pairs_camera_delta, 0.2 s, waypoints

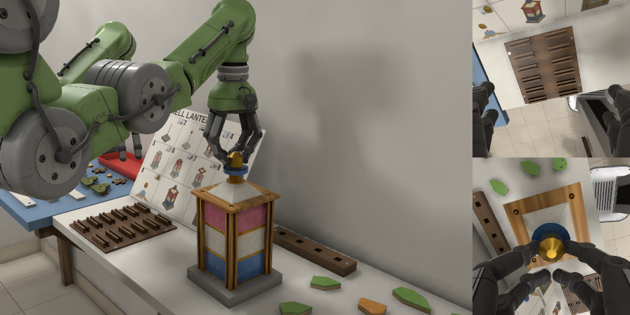R -9 -5 960, -1 95 30, -90 12 -41, 23, tips 19 -19 147, 18 20 147, -18 9 143, -18 -9 143. L -280 -26 1187, -1 95 30, 46 27 -84, 126, tips 18 74 147, 18 -74 147, -18 -74 147, -18 74 147. Base. Camera 561, 1 -95 -30

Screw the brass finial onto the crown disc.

R: position x=+9 y=+0 z=+2 rotation rx=-0.4 ry=+25.2 rz=+8.0 grip=-15 thumb thumb_x=+0 thumb_y=+9 thumb_z=-3 index index_x=+0 index_y=-12 index_z=-4 middle middle_x=+0 middle_y=-1 middle_z=+0 ring ring_x=+0 ring_y=-1 ring_z=+0 | L: position x=+0 y=+0 z=+0 | base forward=+0 left=+0 turn_left=+0.0
